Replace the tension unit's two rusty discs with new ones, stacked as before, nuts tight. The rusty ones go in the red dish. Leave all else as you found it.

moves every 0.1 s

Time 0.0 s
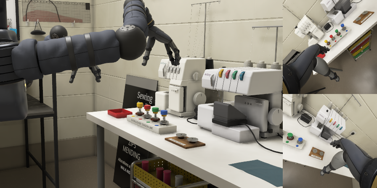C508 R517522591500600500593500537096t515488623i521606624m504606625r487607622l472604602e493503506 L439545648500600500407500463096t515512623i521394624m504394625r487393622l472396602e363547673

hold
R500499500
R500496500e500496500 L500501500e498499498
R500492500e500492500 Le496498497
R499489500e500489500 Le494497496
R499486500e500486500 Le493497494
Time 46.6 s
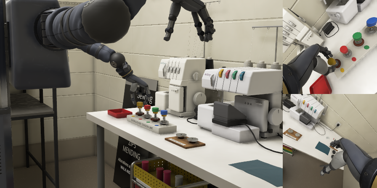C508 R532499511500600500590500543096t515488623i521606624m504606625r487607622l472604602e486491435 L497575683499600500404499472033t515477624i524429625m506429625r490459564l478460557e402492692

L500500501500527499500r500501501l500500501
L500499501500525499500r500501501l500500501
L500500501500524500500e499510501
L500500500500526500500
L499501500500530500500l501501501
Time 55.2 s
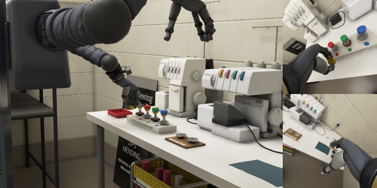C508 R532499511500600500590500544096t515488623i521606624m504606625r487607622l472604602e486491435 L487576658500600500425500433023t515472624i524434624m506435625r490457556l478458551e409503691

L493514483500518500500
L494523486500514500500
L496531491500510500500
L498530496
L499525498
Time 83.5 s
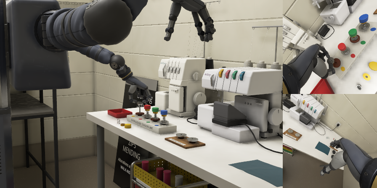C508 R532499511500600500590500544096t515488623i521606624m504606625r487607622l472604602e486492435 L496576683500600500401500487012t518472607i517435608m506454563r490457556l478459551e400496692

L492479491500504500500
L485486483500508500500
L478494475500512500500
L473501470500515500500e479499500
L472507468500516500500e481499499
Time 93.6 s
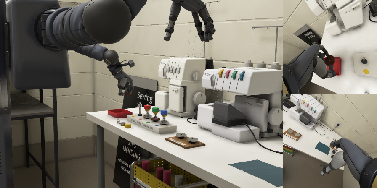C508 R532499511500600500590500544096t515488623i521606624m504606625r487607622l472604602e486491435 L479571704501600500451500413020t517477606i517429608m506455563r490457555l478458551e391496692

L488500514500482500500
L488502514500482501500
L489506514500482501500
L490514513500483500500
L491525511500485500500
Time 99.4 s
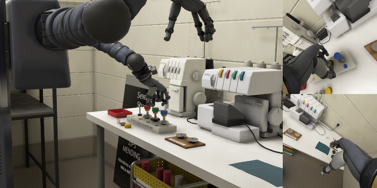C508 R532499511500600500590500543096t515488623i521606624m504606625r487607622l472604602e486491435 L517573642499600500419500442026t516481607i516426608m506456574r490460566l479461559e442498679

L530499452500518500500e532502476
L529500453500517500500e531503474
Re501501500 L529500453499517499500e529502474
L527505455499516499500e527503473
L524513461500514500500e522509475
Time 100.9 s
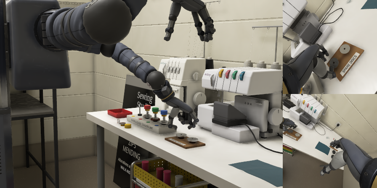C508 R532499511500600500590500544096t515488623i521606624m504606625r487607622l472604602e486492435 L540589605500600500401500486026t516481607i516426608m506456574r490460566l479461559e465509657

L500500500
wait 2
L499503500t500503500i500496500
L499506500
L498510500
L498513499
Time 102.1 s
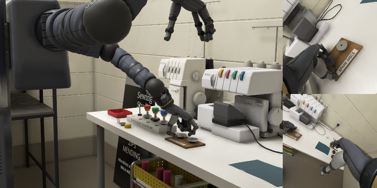C508 R532499511500600500590500544096t515488623i521606624m504606625r487607622l472604602e486492435 L540596604500600500401500486031t516484607i516422607m506456574r490460566l479461559e464514655

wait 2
Lt500495499i500505500
hold
Lt500495500i500505500
Lt501497500i501505500
Li501505500
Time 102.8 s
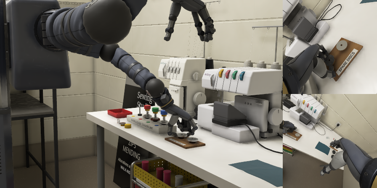C508 R532499511500600500590500544096t515488623i521606624m504606625r487607622l472604602e486492435 L539596605500600500401500486023t516479606i516427608m506456574r490460566l479461559e464514655

Lt500501500i500501500
Lt499497499i500503498m500500498r500500498l500500498
Lt500493498i501506497m500500497r500500497
Lt500492498i501507497m500500497r500500497l501500497
Lt501491498i501509498m500500497r500500497
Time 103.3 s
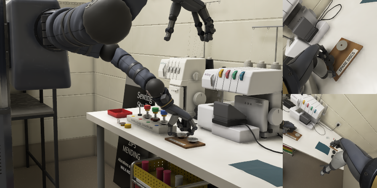C508 R532499511500600500590500544096t515488623i521606624m504606625r487607622l472604602e486492435 L540596605500600500401500486021t516478606i517429607m506456572r490460563l479461557e464514655

Lm500500497r500500497l501499497
Lm500500497r500500497
Lm500500497r500500497l500500498
L500499500m500500497r500499497l500500498
L500496500
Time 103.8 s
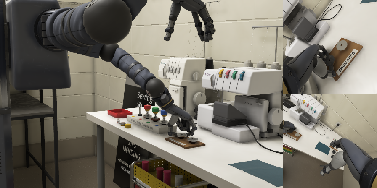C508 R532499511500600500590500544096t515488623i521606624m504606625r487607622l472604602e486492435 L540596605500600500401500486020t517478606i517429608m506456567r490460559l479460554e464514655

L500491500m500500497r500499498l500499498
L500486500e501489502
L499479501e501484504
L499471502m500499498r499499499l500499499e499479508
L496465506
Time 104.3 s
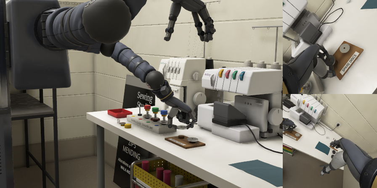C508 R532499511500600500590500543096t515488623i521606624m504606625r487607622l472604602e486491435 L539587605500600500401500486021t517478606i517429608m506456563r490459557l478459552e464508658

L493460514
L488465524r500498499
L482475534e476479529
Re499499500 L478487541e470485531
L476495546e466490531
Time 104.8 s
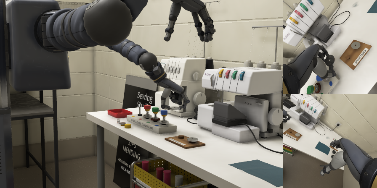C508 R532499511500600500590500544096t515488623i521606624m504606625r487607622l472604602e486492435 L533572617500600500401500486021t517478606i517429608m506455562r490457556l478458551e453497671

L475499547
L475501547
L476500547
L475500547e459494521
L475500547e459493518
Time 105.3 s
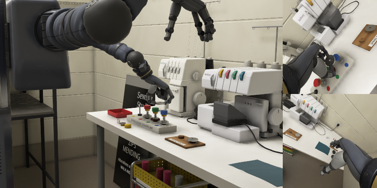C508 R532499511500600500590500544096t515488623i521606624m504606625r487607622l472604602e486491435 L518571645500600500401500486021t517478606i517429608m506455562r490457556l478458551e431494685

L475500547e459493515
L475501547
L476500547
L476500546
L477500544
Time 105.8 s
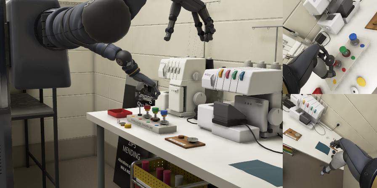C508 R532499511500600500590500543096t515488623i521606624m504606625r487607622l472604602e486491435 L506571667500600500401500486021t517478606i517429608m506455562r490457556l478458551e409492691

L480502538
L485508530e483499501
L490512519e494499500
L495513510e499503500
Re499499500 L499511503
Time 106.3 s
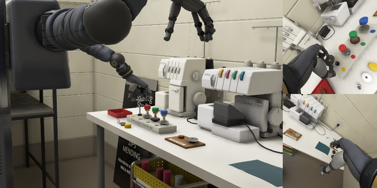C508 R532499511500600500590500544096t515488623i521606624m504606625r487607622l472604602e486492435 L497575683500600499401500486021t517478606i517429608m506455562r490457556l478458551e401493692

L500507501
L500503500
hold
hold
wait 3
L500501500
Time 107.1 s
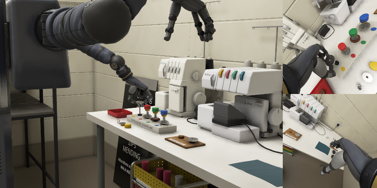C508 R532499511500600500590500544096t515488623i521606624m504606625r487607622l472604602e486491435 L497578684500600500401500486021t517478606i517429608m506455562r490457556l478458551e402493692

L501502500
L501503500
L501503500
L500503500
L500503500
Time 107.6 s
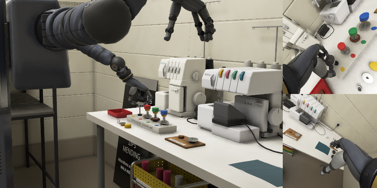C508 R532499511500600500590500544096t515488623i521606624m504606625r487607622l472604602e486491435 L497579684500600500401500486021t517478606i517429608m506455562r490457556l478458551e403493692

L500503501
L500503500
hold
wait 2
Lt500496499i501505499
Lt501500500i500501500
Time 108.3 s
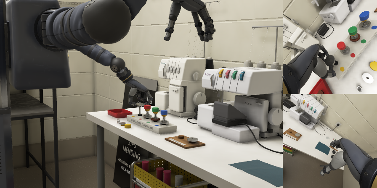C508 R532499511500600500590500544096t515488623i521606624m504606625r487607622l472604602e486491435 L497580684500600500401500486021t517478606i517429608m506455562r490457556l478458551e403494692

L500501500t500501500i500499500
L500504500
L500509500
L500513500
L500515500
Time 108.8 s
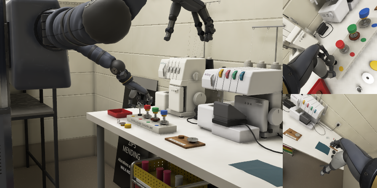C508 R532499511500600500590500544096t515488623i521606624m504606625r487607622l472604602e486491435 L497583684500600500401500486023t517479607i517427608m506455562r490457556l478458551e404496692

L500516500
L500515500i500501499
L500512500
L500508500
L500504500i500502500
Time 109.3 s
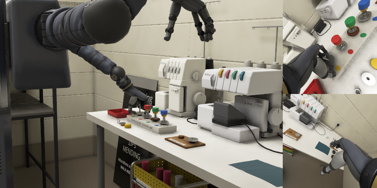C508 R532499511500600500590500544096t515488623i521606624m504606625r487607622l472604602e486491435 L497591684500600500401500486023t517479607i517428608m506455562r490457556l478458551e407499691

L500501500
hold
Lt499500499
hold
hold
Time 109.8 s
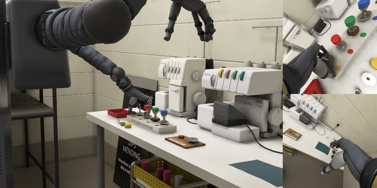C508 R532499511500600500590500544096t515488623i521606624m504606625r487607622l472604602e486491435 L497591684500600500401500486023t516479606i517428608m506455562r490457556l478458551e407499691

hold
hold
Lt498505501i500495499m500501503r500501502l500501501
Lt497506501i499494499m500501506r500504504l501503503
Lt500505500i499494499m500500507r500501505l501502505
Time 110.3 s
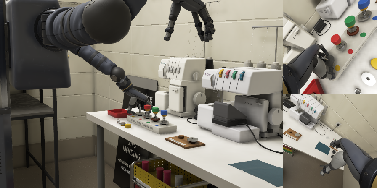C508 R532499511500600500590500544096t515488623i521606624m504606625r487607622l472604602e486491435 L497591684500600500401500486028t514483607i516424607m506456565r490458558l478460552e407499691

Lt502501500i500498500m500500506r500501503
L500498500t502499500m500500505r500499504l500500502
L500495500m500501504l500499503
L500488500r500500503l500500504
L500480500l500500502
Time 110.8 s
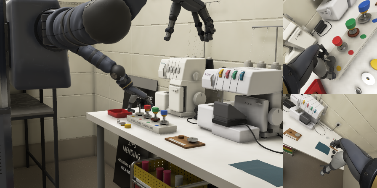C508 R532499511500600500590500544096t515488623i521606624m504606625r487607622l472604602e486491435 L497589684500600500401500486029t516484607i516422607m506457573r490459563l478461558e406498691

L500474500m500500501r500500502l500500501
L500470500r500501501
L497471497500501500500r500501501
L492477491500504500500r500501501
L486487484500508500500e484492500
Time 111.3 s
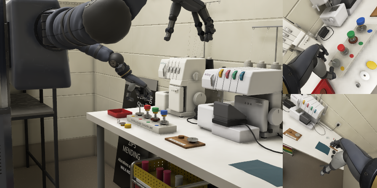C508 R532499511500600500590500544096t515488623i521606624m504606625r487607622l472604602e486491435 L495574681500600500400500490029t516484607i516422607m506457574r490460566l478461559e399493692

L480494478500511500500
L475500472500514500500
L472504468500515500500
L473512470500514500500e483509499
L478522476500512501500e493509499
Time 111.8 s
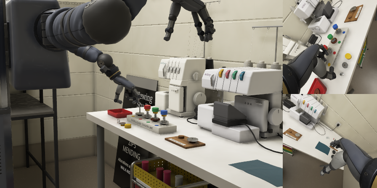C508 R532499511500600500590500544096t515488623i521606624m504606625r487607622l472604602e486491435 L482577666501600500401500515029t516484607i516422607m506457574r490460566l478461559e389494691

Re501500500 L486528484499508501500e501510500
L493530490499505500500e508510500
L496526495
L498519498
L500512500
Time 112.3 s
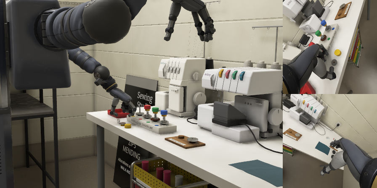C508 R532499511500600500590500544096t515488623i521606624m504606625r487607622l472604602e486491435 L479589662500600500402500521029t516484607i516422607m506457574r490460566l478461559e392499691

L500506500
L500503500
hold
hold
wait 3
L500502501
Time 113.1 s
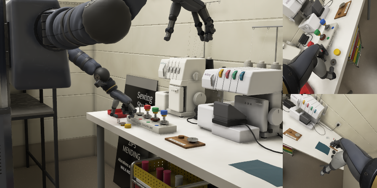C508 R532499511500600500590500544096t515488623i521606624m504606625r487607622l472604602e486491435 L479591662500600500402500521029t516484607i516422607m506457574r490460566l478461559e392499692

L500506501
L500511500
L500515500
L500513500
L500510500
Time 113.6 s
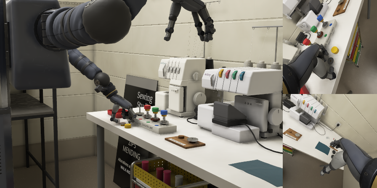C508 R532499511500600500590500544096t515488623i521606624m504606625r487607622l472604602e486491435 L479597663500600500402500521029t516484607i516422607m506457574r490460566l478461559e395502691

L499506500
L500503500
L500501500
L500501500
hold
hold
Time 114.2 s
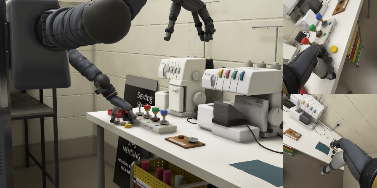C508 R532499511500600500590500544096t515488623i521606624m504606625r487607622l472604602e486491435 L479599663500600500402500521029t516484607i516422607m506457574r490460566l478461559e395503691

Lt500495499i500504500
Lt501494499
Li500505501
Li500505500
Lt500499500i501505500
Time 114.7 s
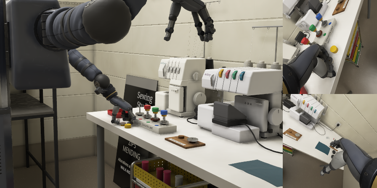C508 R532499511500600500590500544096t515488623i521606624m504606625r487607622l472604602e486491435 L479599663500600500402500521021t517478606i517428608m506457574r490460566l478461559e395503691

Lt500499500i501505500
Lt499504500i500505500
Li500505500
Li501505500
Li501505500
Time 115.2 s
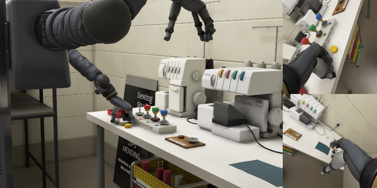C508 R532499511500600500590500544096t515488623i521606624m504606625r487607622l472604602e486491435 L479599663500600500402500521020t516481606i518437608m506457574r490460566l478461559e395503691

Lt500501500i500505500
Li500505500
Li500505500
Li501505500
Li501505500
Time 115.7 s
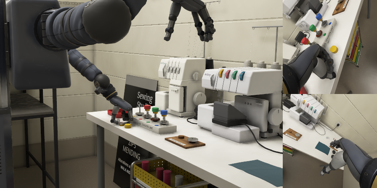C508 R532499511500600500590500544096t515488623i521606624m504606625r487607622l472604602e486491435 L479599663500600500402500521017t516482606i518443608m506457574r490460566l478461559e395503691

Lt500498500i500501499
Lt500494499i500503497m500500497r500499498l501500498
Lt501491498i501506495r500500497
Lm500500497r500500497l501500497
Lt500493498i502511495m500500497r500500497
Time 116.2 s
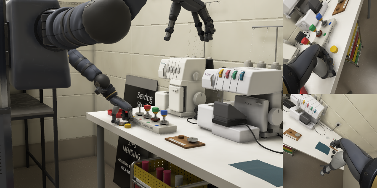C508 R532499511500600500590500544096t515488623i521606624m504606625r487607622l472604602e486491435 L479599663500600500402500521013t517477607i518442608m507457571r490460563l479461557e395503691

Li502511495m500500497r500500497l500500498
Lm500500497r500500497l500500498
Lm500500497r500500497l500499498
Lt500497498i502509496
Lt500499499i501503499m500500501r500500501l500500501
Lt500501500i500499500
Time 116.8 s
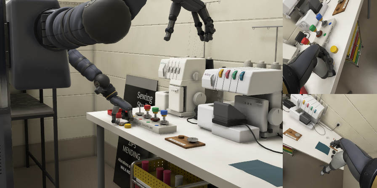C508 R532499511500600500590500544096t515488623i521606624m504606625r487607622l472604602e486491435 L479598663500600500402500521013t517476607i519441609m507456567r491460559l479460554e395503691

Lt499502500i499498500
Lt499504500i499497500
Lt499504500i499497500
hold
Lt500499500i499494499m500500503r500500502l500500502
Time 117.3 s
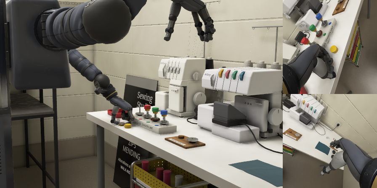C508 R532499511500600500590500543096t515488623i521606624m504606625r487607622l472604602e486491435 L479599663500600500402500521020t516481607i517436609m507456568r491460561l479460555e395503691

Lt501495499m500500504l501501503
Lt501494499i500496499m500500504r500500502
Li500499499m500500503r500500502l500500502
Lr500500502l500500502
hold
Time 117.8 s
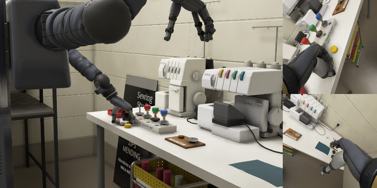C508 R532499511500600500590500544096t515488623i521606624m504606625r487607622l472604602e486491435 L479599663500600500402500521016t517475607i517431608m507457574r491460565l479461559e395503691

Lt500497500i500504500r499500502
Lt500496500i500505500
Lt500496500i500505500
Lt500501500i500501500
Lt500498498i500503498m500500499r500500499l500500499
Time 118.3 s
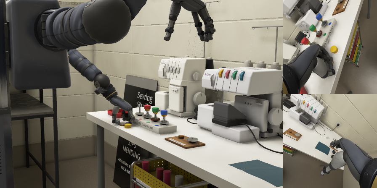C508 R532499511500600500590500544096t515488623i521606624m504606625r487607622l472604602e486491435 L479599663500600500402500521013t517474607i517435608m507457574r490460566l479461560e395503691

Lt500494497i501506497m500500497r500500497l500500497
Lt501492497i502508496l501500497
Lm500500497r500500497
Lt501492498i501509497m500500497r500500497l501499497
Lm500500497
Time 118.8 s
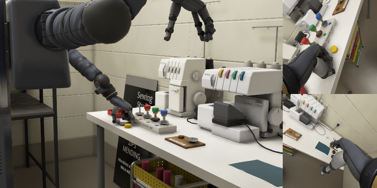C508 R532499511500600500590500544096t515488623i521606624m504606625r487607622l472604602e486491435 L479599663500600500402500521011t518472606i518436607m507457569r490460561l479460555e395503691

Lm500500497r500500497l500500498
L500499500m500500497r500499497l500500498
L500497500
L500494500m500500497r500499498l500499498
L500488500
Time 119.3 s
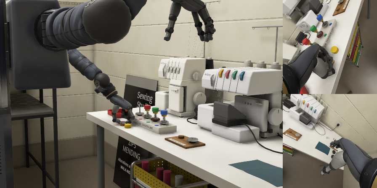C508 R532499511500600500590500544096t515488623i521606624m504606625r487607622l472604602e486491435 L479597663500600500402500521010t518471607i518436608m507456565r490459558l478460552e395502691

L500482500
L500473500m500499499r500499499l500499499
L501465502
L505459506500497500500e489484500
L510458511500494500500m500499499r500499499
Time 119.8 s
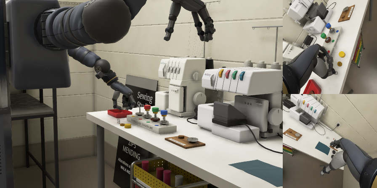C508 R532499511500600500590500544096t515488623i521606624m504606625r487607622l472604602e486491435 L480579665501600500402501518011t518471607i518436608m507455563r490458557l478459551e389496691

L518466520500490501500
L524478528500487501500
L528489531500485500500
L527498531500485500500
L523505526500487500500
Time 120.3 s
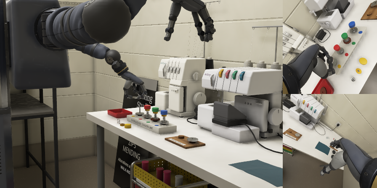C508 R532499511500600500590500543096t515488623i521606624m504606625r487607622l472604602e486491435 L493572680500600499400500494011t518471607i518436608m507455562r490458556l478458551e394493692

L517510520501490500500e519501500
L510513512501494500500e514501500
L505513505e509502500
L501510501
L500505500
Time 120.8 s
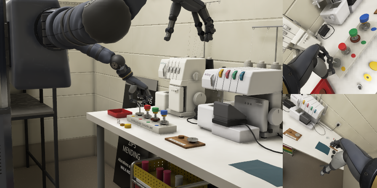C508 R532499511500600500590500543096t515488623i521606624m504606625r487607622l472604602e486491435 L497577684499600500401499486011t518471607i518436608m507455562r490458556l478458551e401494692

L500502500500500499500
hold
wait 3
L500501501
L500502501
L500503501
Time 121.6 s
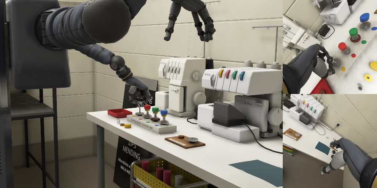C508 R532499511500600500590500544096t515488623i521606624m504606625r487607622l472604602e486491435 L497578684500600500401500486011t518471607i518436608m507455562r490458556l478458551e401495692

L500504501
L500504500
L500503500
L500503500
hold
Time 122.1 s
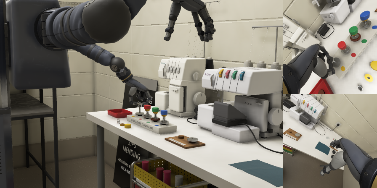C508 R532499511500600500590500544096t515488623i521606624m504606625r487607622l472604602e486491435 L497580685500600500401500486011t518471607i518436608m507455562r490458556l478458551e402495692

L500501500
hold
hold
Lt500494497i501507497r500499500
Lt500498499i500502499
Lt500501500i500499500r500501500
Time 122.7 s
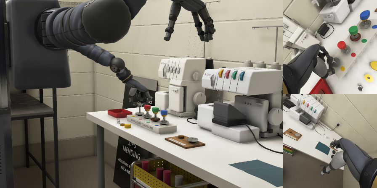C508 R532499511500600500590500544096t515488623i521606624m504606625r487607622l472604602e486491435 L497580685500600500401500486011t518471607i518436608m507455562r490457556l478458551e402496692

L500503500t500502500r500501500
L500507500
L500513500
L500516500
L500515500
